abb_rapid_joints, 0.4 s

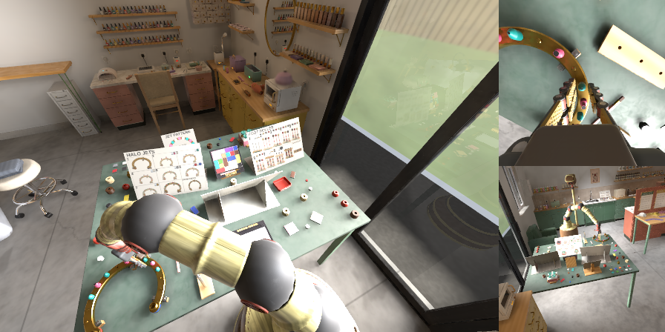R joints -46 36 30 71 0 42 4, 494 484 64, 1 0 -100, 67 -74 1, 27. Torso joints 277. Base. Camera 51 165 949, 64 -29 -72, -41 -91 1
MoveAbsJ [-46.3,35.9,30.3,71.2,-0.5,42.1,4.4], vmax, fine, tool0;
g_MoveTo 26.9;
Set_torso [276.9];
Set_base [0.0,0.0,0.0];

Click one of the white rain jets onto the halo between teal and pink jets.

MoveAbsJ [-46.3,33.1,29.3,72.3,-0.4,44.8,4.3], vmax, fine, tool0;
Set_base [0.1,0.0,0.0];
